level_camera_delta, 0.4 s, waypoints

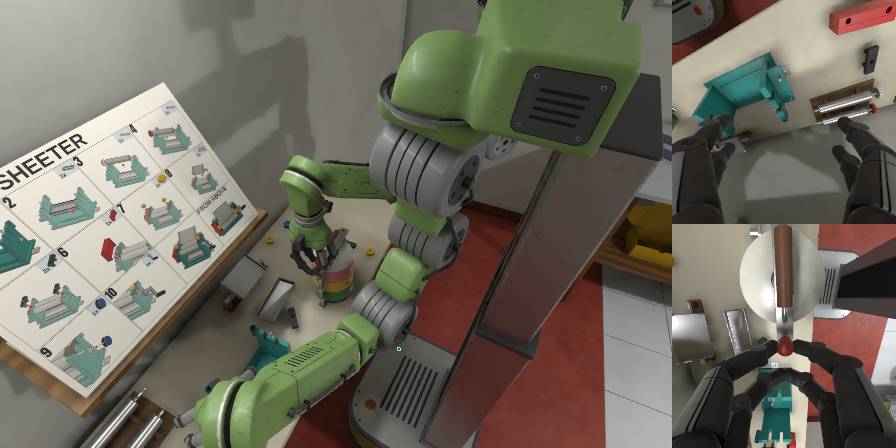R -66 675 548, 0 100 -1, 90 -1 -44, 12, tips 18 -12 146, 18 16 146, -18 6 146, -18 -4 146. L -219 683 239, -38 85 36, -77 -7 -64, 118, tips 19 67 147, 18 -67 147, -18 -67 147, -18 67 147. Base. Camera 1679, -1 70 71, 100 2 0

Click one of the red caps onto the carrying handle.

R500510500500500500488t500514494i500479491m500481490r500519489 L500500500500500500499t500500501i500500500m500500500r500499500 B500500500
